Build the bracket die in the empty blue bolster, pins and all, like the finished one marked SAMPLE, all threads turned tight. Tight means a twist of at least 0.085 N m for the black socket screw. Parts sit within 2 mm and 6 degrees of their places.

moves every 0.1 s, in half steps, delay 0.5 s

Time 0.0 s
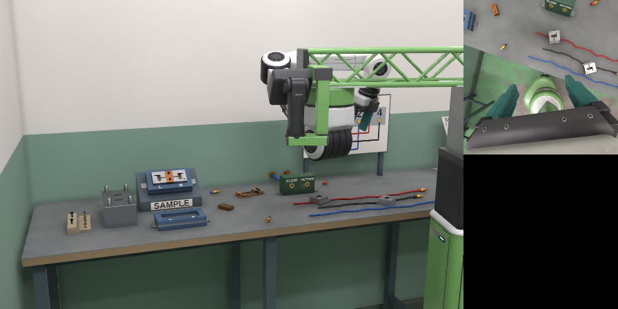C513 R604578681477595520570502572094e535524676

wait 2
R500498502
R497498506502498500500
R495498509502498498500
R494496513502496498500
R492494517502496496500
R489494523504494497500
R487494527506494497500
R484492528506492497500
R480490532507492495500
R477488535509490495500e475510493
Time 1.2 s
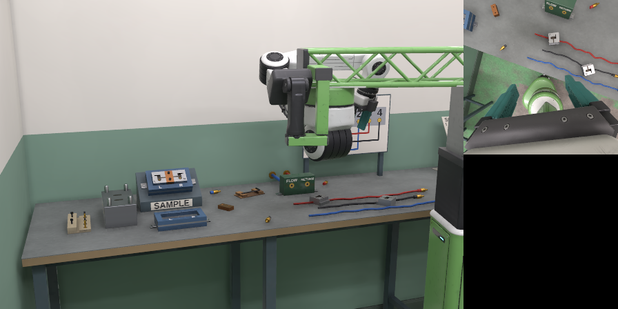C513 R603577683477595521568500573094e533524675

R473486541509488495500
R468484544509488495500
R462484546511486495500
R456482547513486496500e466508484
R449480550513484496500e462512483
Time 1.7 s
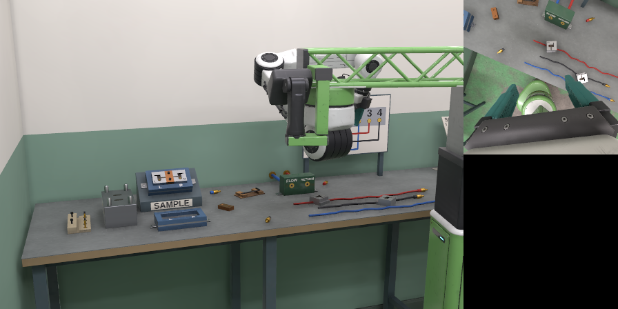C513 R598575692480595525562492578094e527526673

R443478551513482496500e462512481
R435476552515480496500e459510475
R427476553517480496500e457508470
R419474552517478496500e456510468
R409470549517476496500e456510466
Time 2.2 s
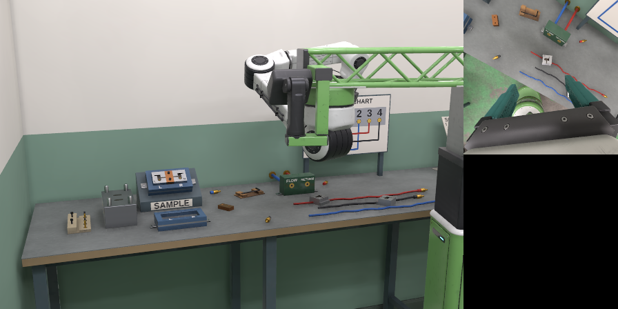C513 R588571703480593531552483584094e518528669

R397468545516474498500e454512464
R386468542516474498500e455512460
R376466537516472498500e453514456
R365464529516468500500e456512452
R352462519518466502500e456512448
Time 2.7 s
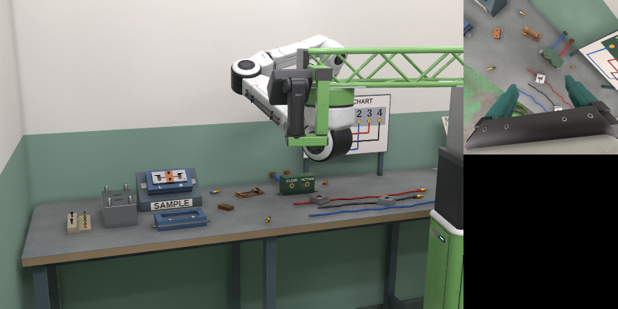C513 R569565718478589539534469589094e507531661

R337460510518464502500e455514442
R325456496516460500500e457512438
R309452478514456500500e460510434
R298450458512452500500e464508433
R304452443510452497500e470504436
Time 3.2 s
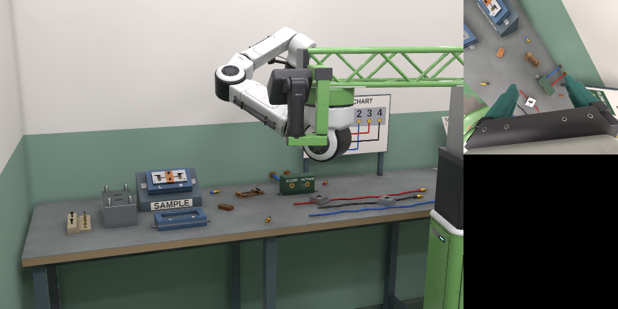C513 R532554728466583545507454589094e494534649

R323458431507456495500e479498445
R344464424503460492500e486496452
R363470420504464488500e489494458
R378474416502466486500e493492463
R387478409502466486500e494490467
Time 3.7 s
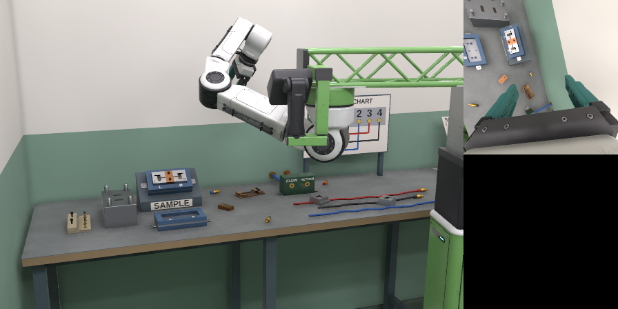C513 R486543723452578539475445579094e484537632

R395484404502468484500e496490467
R402490399505468480500e496490471
R406496397507468479500e498494471
R413504408515466480500e492504481
R429512443522466483500e493518493
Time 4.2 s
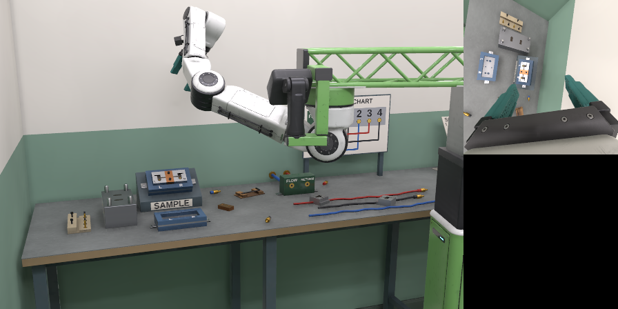C513 R446535702449583524443447564094e481536621

R451516492528472487500e493530511
R470514532531476494500e490538529
R479512554535478496500e491548535
R482514562537478497500e493552539
R482516562537476495500e496554544
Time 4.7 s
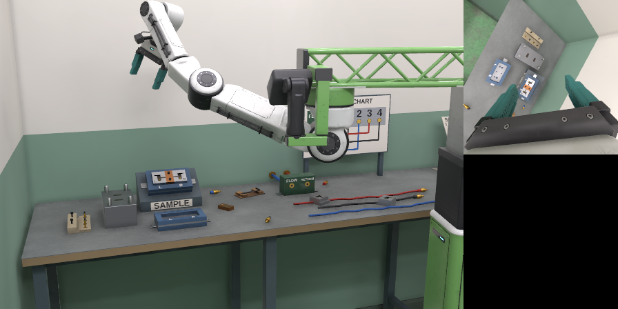C513 R419535676461590518416457535094e480536615

R482518558535474492500e500556546
R480526550536472488500e502560545
R474536543536470486500e502560545
R469548536535466482500e508564545
R470556530533464480500e511564544
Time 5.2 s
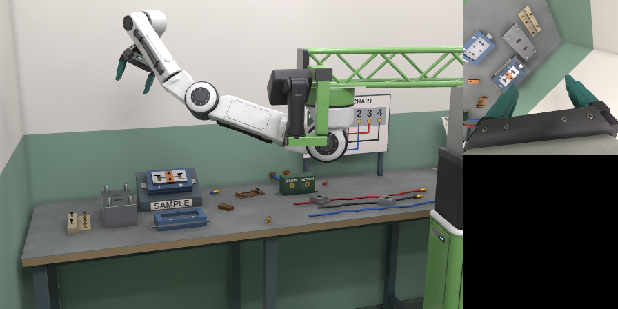C513 R413538687461585536410457505094e478548625

R468560526531462480500
R467554522531462480500e520554547
R465532520534460484500e531548558
R465508518535458490500e537536561
R463472509538456499500e539518561
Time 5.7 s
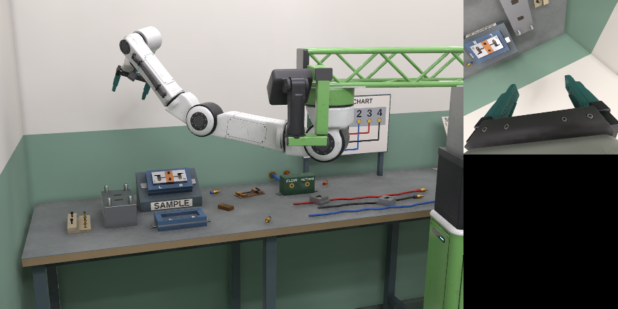C513 R406550700460575552410477463094e480564636

R462434501543454508500e539502561
R464404485549452512500e544486566
R468392466551450513500e551470571
R474400448551448511500e561464574
R478424433552446507500
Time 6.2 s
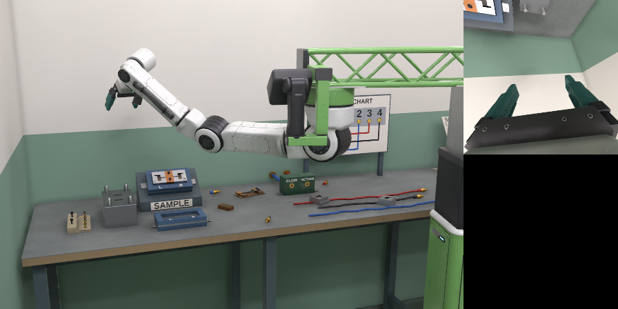C513 R396555704448563558429506430094e487574650

R484464423548446500500
R490506420543448493500
R505544428536450488500
R518574440530452486500
R534582456526456489500e626444589
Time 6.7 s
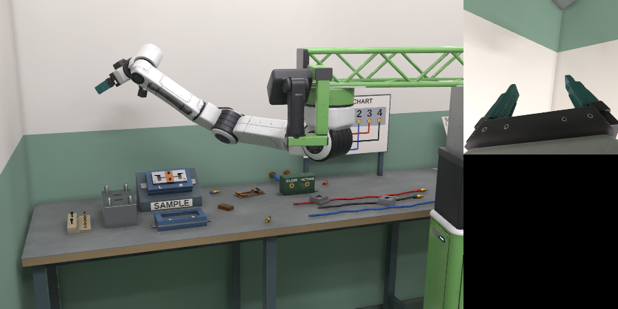C513 R387533694419532549465540415094e500568666

R544556469520462501500e669326596
R557520481515464512500e661312567
R558484469511462522500e621378534
R550442452509464527500e573442513
R541428431511464526500e544466506
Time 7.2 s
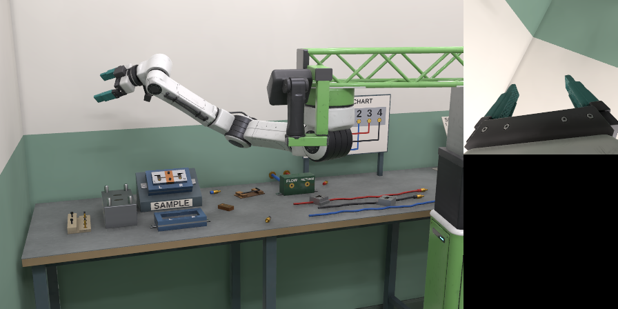C513 R388543678407529522503566425094e514574678

R546438427512466520500e536470503
R548456423514466514500e532476502
R550480422515464506500
R552502426519466496500
R555522434521468491500e526480499
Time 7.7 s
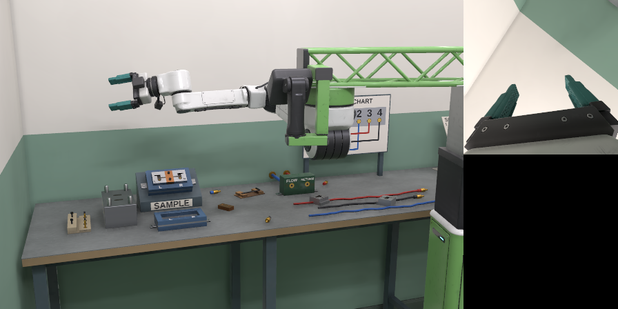C513 R401538666401510492512578439094e541547687

R555542445522472483500e524484499
R557566461525478475500e526484499
R558576475526482471500e527480497
R557584495526488467500e523478495
R559592512529494463500e525480495
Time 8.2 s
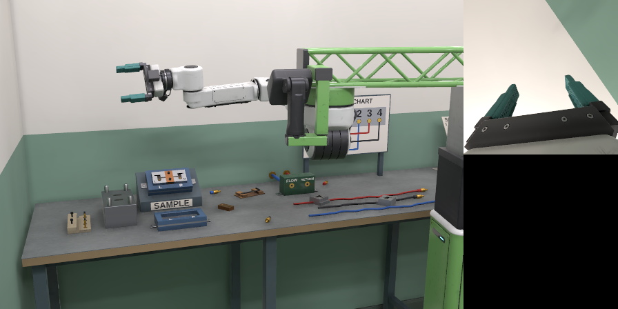C513 R414535646407510465526586457094e550540687

R559594530531502462500e523480495
R558594550531510460500e523480495
R560590568533516460500e525480495
R562584583533520462500e521480493
R565574595535526464500e521480493
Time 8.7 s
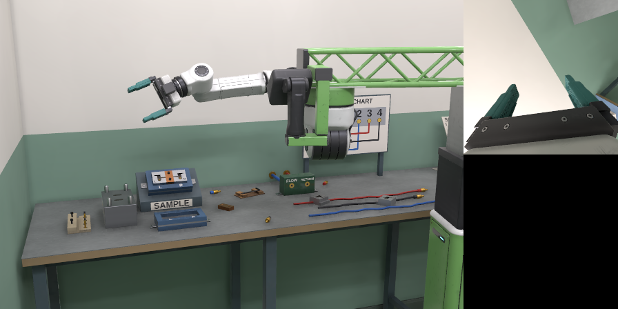C513 R428554641418540458551583480094e557536686

R565562605535530466500e519478490
R566548615536534470500e519478490
R567534619538538475500e517482492
R567518621539540479500e515482492
R561502621540540483500e511482491
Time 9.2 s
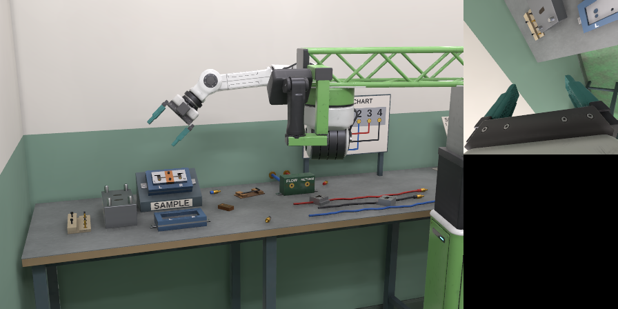C513 R444578658436575485576564493094e564532685

R556488618542538487500e507486493
R544472610541534493500e501488494
R530460601541530495500e493490495
R511448588541524497500e480498499
R483440572540514499500e467506504
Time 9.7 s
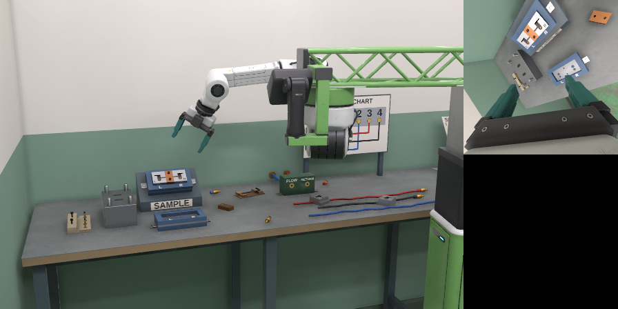C513 R464588692460585535586548482094e569527683

R451436552538502499500e449514506
R420442526533490496500e433520506
R405452502523482493500e427526505
R405464486517480490500e429524501
R408474478513478490500e432524497
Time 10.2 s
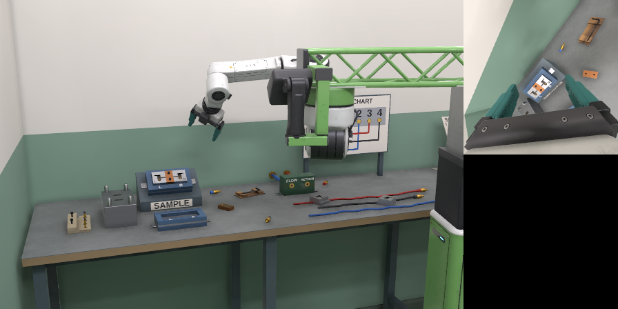C513 R470578718477566571583552480094e566527683

R413480473511478491500e436524496
R419484472509480491500e438524494
R423488468509480489500e441522490
R429492469509482489500e443522489
R433494469507484491500e447522487
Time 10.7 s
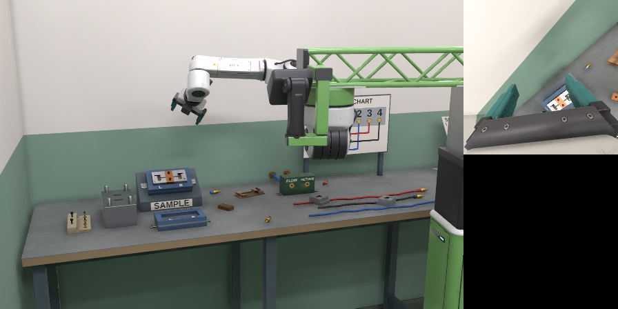C513 R450567721471553580587548499094e548533684

R439496470507484491500e451520488
R445500471507486491500e453520486
R449500471507488491500e456520484
R451502472507488491500e458516483
R455502472505488491500e462516483
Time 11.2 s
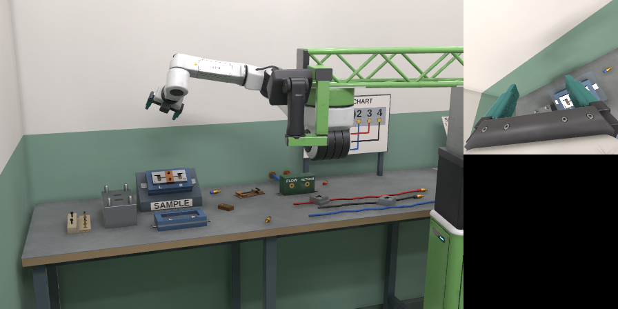C513 R430564713462550578590539519094e532539681

R461504473505490491500e466514484
R465506475505490493500e470516486
R467506476505490493500e472516486
R471506478505492493500e475516487
R474504479505494495500e477512487
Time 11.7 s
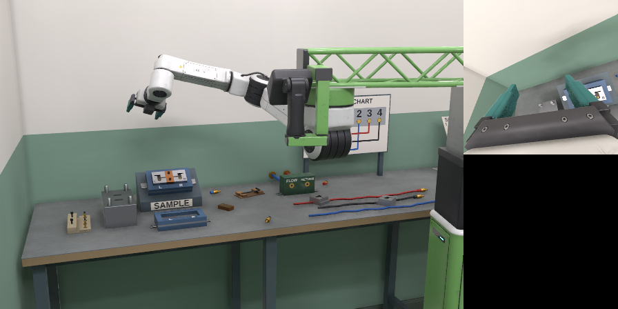C513 R415564706458549576590529532094e520544677

R478506481503494494500e479508487
R480504483503494494500e481506488
R482504486503494494500e485508490
R487504488502496496500e487506492
R489504489e489504493
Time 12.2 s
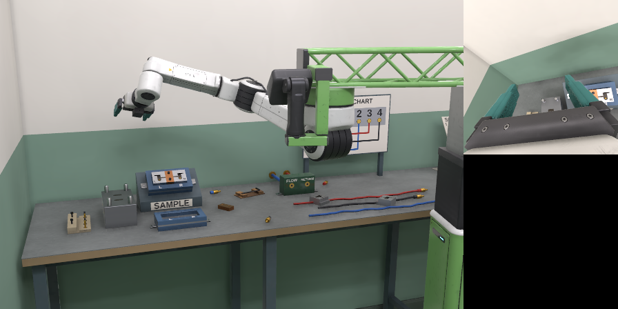C513 R405566699455549575589520541094e512548673

R491504491500498498500e489502493
R495502495500498498500e493502495
R498500498500498498500e498506500
Re498502500
hold
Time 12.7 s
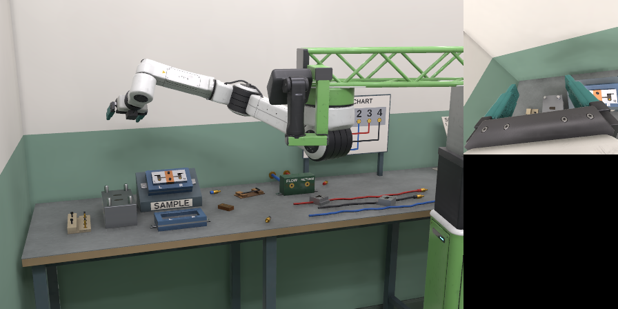C513 R401567695454550574588515545094e508549671

R500498500
hold
hold
B502503498
B506509494
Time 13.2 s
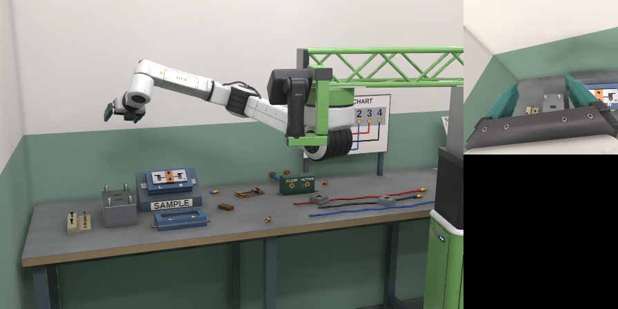C513 R400567695454550573588514546094e507550670

B510515490
B514521486
B519527482
B523533478
B527538474
B530542471
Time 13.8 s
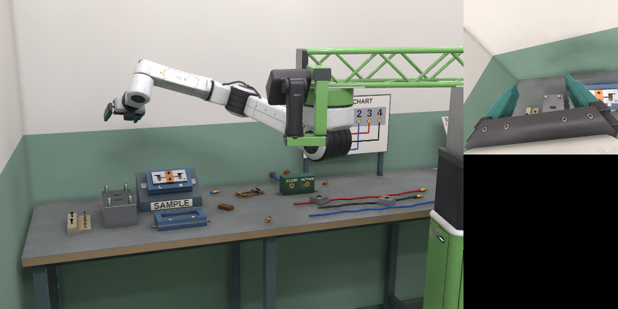C513 R399567695455550574589514544094e506550669

B533546469
B536550466
B537553464
B539554463
B540555463
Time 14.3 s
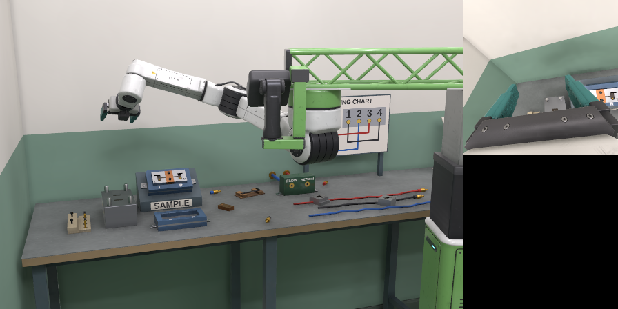C513 R395567699462550578592514536094e499550662

B540556462
B540556462
B539555463
B538553465
B536550466
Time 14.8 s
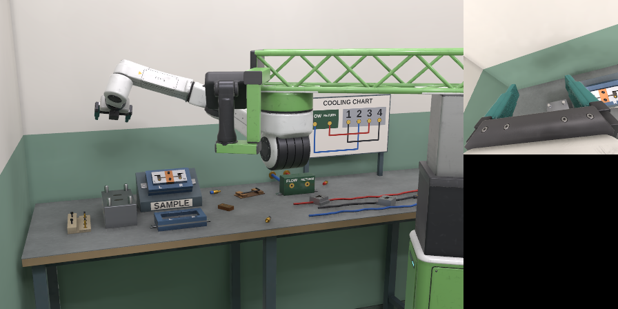C513 R389567704472550582596514524094e487550654

B533546468
B530543471
B527538474
B523533478
B519528482
